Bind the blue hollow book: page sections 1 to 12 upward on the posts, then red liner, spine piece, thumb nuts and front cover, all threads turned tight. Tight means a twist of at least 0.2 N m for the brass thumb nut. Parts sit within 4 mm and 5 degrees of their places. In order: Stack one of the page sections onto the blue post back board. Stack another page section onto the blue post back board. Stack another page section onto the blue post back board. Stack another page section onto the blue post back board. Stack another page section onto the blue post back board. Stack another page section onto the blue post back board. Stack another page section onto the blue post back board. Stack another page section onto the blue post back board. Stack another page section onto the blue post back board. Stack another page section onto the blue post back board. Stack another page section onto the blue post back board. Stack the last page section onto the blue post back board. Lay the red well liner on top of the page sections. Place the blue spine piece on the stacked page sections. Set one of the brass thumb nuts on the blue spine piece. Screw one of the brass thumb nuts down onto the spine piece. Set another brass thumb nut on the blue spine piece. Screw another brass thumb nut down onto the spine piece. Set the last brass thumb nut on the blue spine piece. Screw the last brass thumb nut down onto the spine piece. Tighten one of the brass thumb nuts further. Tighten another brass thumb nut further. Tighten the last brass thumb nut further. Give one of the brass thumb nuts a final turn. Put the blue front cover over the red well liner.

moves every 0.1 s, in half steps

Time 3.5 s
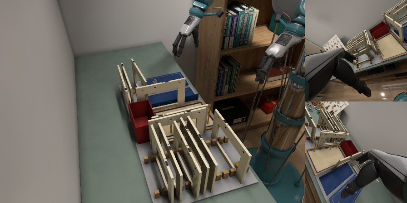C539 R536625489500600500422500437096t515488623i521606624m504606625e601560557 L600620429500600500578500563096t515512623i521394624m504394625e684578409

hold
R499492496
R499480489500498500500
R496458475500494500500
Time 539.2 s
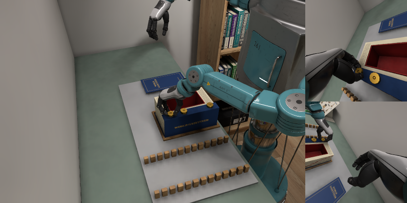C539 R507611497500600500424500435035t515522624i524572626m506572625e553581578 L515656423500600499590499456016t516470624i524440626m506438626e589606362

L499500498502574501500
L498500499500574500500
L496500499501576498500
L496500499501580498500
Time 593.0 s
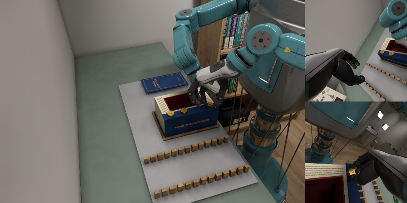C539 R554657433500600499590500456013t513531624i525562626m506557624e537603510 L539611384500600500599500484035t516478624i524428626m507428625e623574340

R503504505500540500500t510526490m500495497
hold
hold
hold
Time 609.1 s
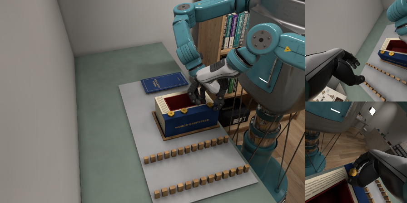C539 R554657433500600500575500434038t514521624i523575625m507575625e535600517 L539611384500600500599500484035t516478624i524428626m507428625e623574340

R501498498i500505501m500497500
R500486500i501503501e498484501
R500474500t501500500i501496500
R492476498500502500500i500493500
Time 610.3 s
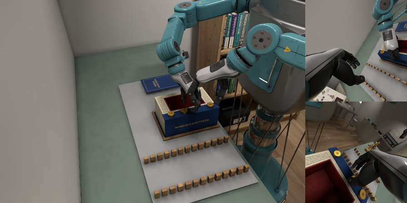C539 R531652427500600500558500419035t515521624i523572626m507572625e536597512 L539611384500600500599500484035t516478624i524428626m507428625e623574340

R434498482499518502500
R435498480500520500500
R439500481500518500500
R452504485499514502500
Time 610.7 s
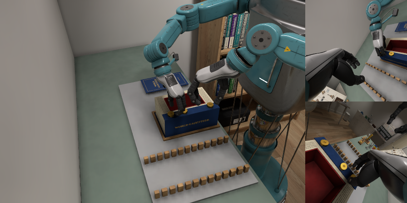C539 R518652423501600500547500412035t515521624i523572626m507572625e537597505 L539611384500600500599500484035t516478624i524428626m507428625e623574340

R467506490499510502500
R483506495
R494506498
hold
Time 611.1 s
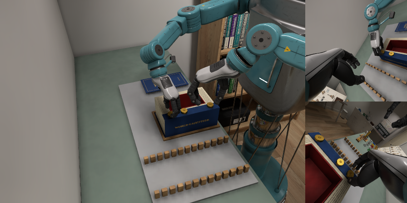C539 R515653422500600500544500410035t515521624i523572626m507572625e539598502 L539611384500600500599500484035t516478624i524428626m507428625e623574340

hold
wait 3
R500502500
R500506500
R502510501
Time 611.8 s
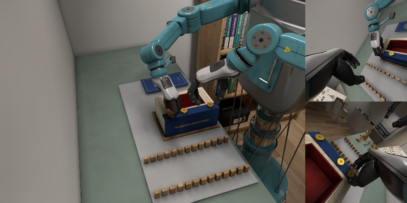C539 R515654422500600500544500410035t515521624i523572626m507572625e539598502 L539611384500600500599500484035t516478624i524428626m507428625e623574340

R502512501
R500514500
R500514500
R500508500
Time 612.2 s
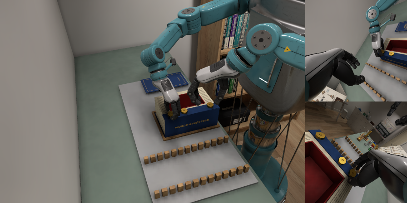C539 R515656422500600500544500410035t515521624i523572626m507572625e539600502 L539611384500600500599500484035t516478624i524428626m507428625e623574340

R500504500
hold
Rt500502500i500495500m500497500
Rt500508500i500490500m500491500
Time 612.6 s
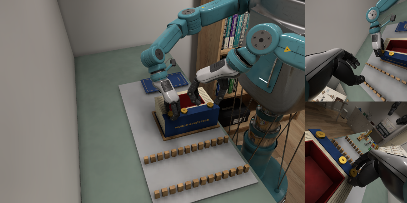C539 R515657422500600500544500410034t515522624i523571626m507572625e539600502 L539611384500600500599500484035t516478624i524428626m507428625e623574340

Rt500512500i500488500m500488500
Rt500512500i500497499m500492500
Rt500503499i500495498m500498499
Rt501514495i499490496m499494496
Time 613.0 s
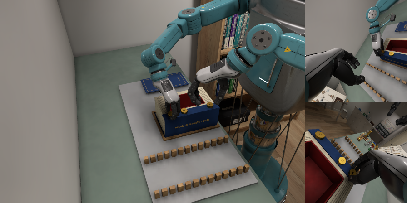C539 R515656422500600500544500410024t515527626i524566626m507566627e539600502 L539611384500600500599500484035t516478624i524428626m507428625e623574340

Rt502526490i498486495m499487493
Rt504533485i497484494m499481491
hold
Rt502526490i498487496m499483493
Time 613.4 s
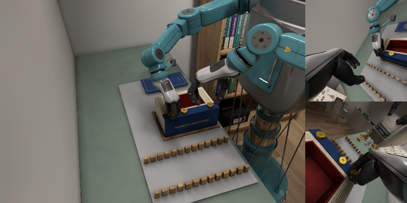C539 R515657423500600500544500410015t517531623i523561624m506563624e539600502 L539611384500600500599500484035t516478624i524428626m507428625e623574340

Ri499486496m499490497
Rt501527489i498484495m499488496
Rt502531486i497483493m500487494
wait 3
R496500499502536501500e486486538
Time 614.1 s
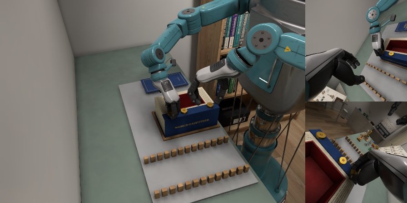C539 R515657422500600500544500410015t517531624i523560625m507562624e539600502 L539611384500600500599500484035t516478624i524428626m507428625e623574340

R498500499500566500500
R498500499498550499500
R498500499498520499500
hold
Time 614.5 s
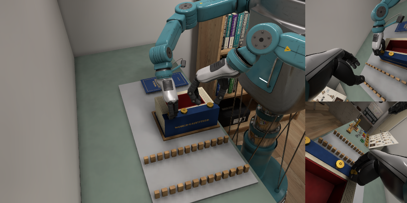C539 R515657422501600500514500401015t515531623i523560625m507563624e536597511 L539611384500600500599500484035t516478624i524428626m507428625e623574340

hold
R496500499500528500500
R496500499502556501500e492454519
R496500501499564502500
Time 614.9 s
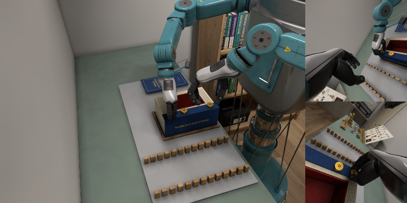C539 R515657422500600501495501400015t515531623i523560625m507563624e535593513 L539611384500600500599500484035t516478624i524428626m507428625e623574340

R498500501498542501500
R498500501498518499500
R496500501
hold
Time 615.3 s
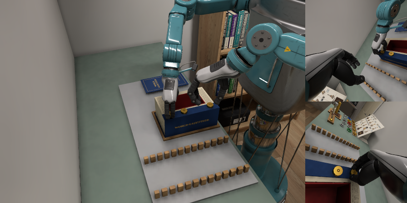C539 R515657422500600499476500403015t514531623i523560625m507563624e535588513 L539611384500600500599500484035t516478624i524428626m507428625e623574340

R496500501500504500500
R496500501502524501500e501494498
R498502501502548501500e500506500
R498502501502562501500e501526502
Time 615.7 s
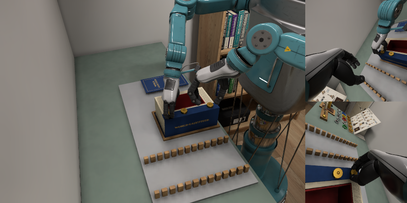C539 R516657422500600500460500408015t513531623i523560625m507564624e535588513 L539611384500600500599500484035t516478624i524428626m507428625e623574340

R496500501500548500500t505527489i498486495m499487495
R495500503499524502500t507530488i498484494m498485494
Rt507530487
Rm499484493
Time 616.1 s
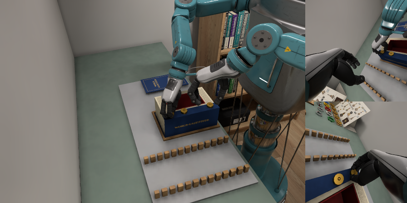C539 R515657422500600500441500419015t512531623i524559625m506564625e535591513 L539611384500600500599500484035t516478624i524428626m507428625e623574340

hold
R495500503500520500500
R496500501500546500500
R498500501500542500500
